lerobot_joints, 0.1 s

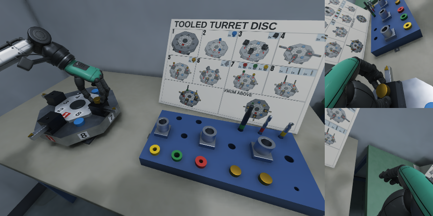R joints 116 87 -56 118 84 -112 48, 373 -401 306, 0 1 -100, 90 -43 0, 96, tips 15 -12 123, 21 106 124, 4 106 125, -13 107 122, -28 104 102. L joints 85 81 -66 89 121 -84 -64, 469 385 97, 0 0 -100, -29 96 0, 23, tips 20 -25 124, 25 -64 126, 6 -62 126, -10 -43 56, -22 -42 51. Torso joints 219. Base. Head 17 32. Camera 154 26 383, 72 25 -65, 29 -96 -5
{"right_j1.pos": 115.7, "right_j2.pos": 87.2, "right_j3.pos": -55.8, "right_j4.pos": 118.1, "right_j5.pos": 84.0, "right_j6.pos": -112.4, "right_j7.pos": 48.2, "right_grip.pos": 100, "right_thumb_x.pos": 15.0, "right_thumb_y.pos": -12.0, "right_thumb_z.pos": 123.1, "right_index_x.pos": 21.1, "right_index_y.pos": 105.6, "right_index_z.pos": 124.2, "right_middle_x.pos": 4.0, "right_middle_y.pos": 106.3, "right_middle_z.pos": 125.3, "right_ring_x.pos": -12.5, "right_ring_y.pos": 106.7, "right_ring_z.pos": 121.6, "right_little_x.pos": -28.1, "right_little_y.pos": 104.4, "right_little_z.pos": 102.2, "left_j1.pos": 85.0, "left_j2.pos": 80.8, "left_j3.pos": -66.0, "left_j4.pos": 89.4, "left_j5.pos": 121.1, "left_j6.pos": -83.9, "left_j7.pos": -64.1, "left_grip.pos": 24, "left_thumb_x.pos": 19.6, "left_thumb_y.pos": -24.9, "left_thumb_z.pos": 124.1, "left_index_x.pos": 25.0, "left_index_y.pos": -64.2, "left_index_z.pos": 125.6, "left_middle_x.pos": 5.8, "left_middle_y.pos": -62.4, "left_middle_z.pos": 125.5, "left_ring_x.pos": -10.0, "left_ring_y.pos": -42.8, "left_ring_z.pos": 56.1, "left_little_x.pos": -22.0, "left_little_y.pos": -42.0, "left_little_z.pos": 50.8, "t1.pos": 218.7, "forward.pos": 0.0, "left.pos": 0.0, "turn_left.pos": 0.0, "pan.pos": 17.2, "tilt.pos": 31.8}

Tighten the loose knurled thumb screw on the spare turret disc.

{"right_j1.pos": 115.7, "right_j2.pos": 87.1, "right_j3.pos": -55.8, "right_j4.pos": 118.0, "right_j5.pos": 84.0, "right_j6.pos": -112.4, "right_j7.pos": 48.2, "right_grip.pos": 100, "right_thumb_x.pos": 14.9, "right_thumb_y.pos": -12.0, "right_thumb_z.pos": 123.1, "right_index_x.pos": 21.1, "right_index_y.pos": 105.6, "right_index_z.pos": 124.3, "right_middle_x.pos": 3.9, "right_middle_y.pos": 106.3, "right_middle_z.pos": 125.3, "right_ring_x.pos": -12.6, "right_ring_y.pos": 106.7, "right_ring_z.pos": 121.6, "right_little_x.pos": -28.1, "right_little_y.pos": 104.3, "right_little_z.pos": 102.2, "left_j1.pos": 85.0, "left_j2.pos": 80.7, "left_j3.pos": -66.0, "left_j4.pos": 89.3, "left_j5.pos": 121.1, "left_j6.pos": -83.9, "left_j7.pos": -64.1, "left_grip.pos": 31, "left_thumb_x.pos": 17.6, "left_thumb_y.pos": -21.9, "left_thumb_z.pos": 124.1, "left_index_x.pos": 25.0, "left_index_y.pos": -69.2, "left_index_z.pos": 125.7, "left_middle_x.pos": 5.8, "left_middle_y.pos": -69.4, "left_middle_z.pos": 125.5, "left_ring_x.pos": -10.0, "left_ring_y.pos": -40.8, "left_ring_z.pos": 58.1, "left_little_x.pos": -22.0, "left_little_y.pos": -41.0, "left_little_z.pos": 52.8, "t1.pos": 218.7, "forward.pos": 0.0, "left.pos": 0.0, "turn_left.pos": 0.0, "pan.pos": 17.1, "tilt.pos": 31.8}
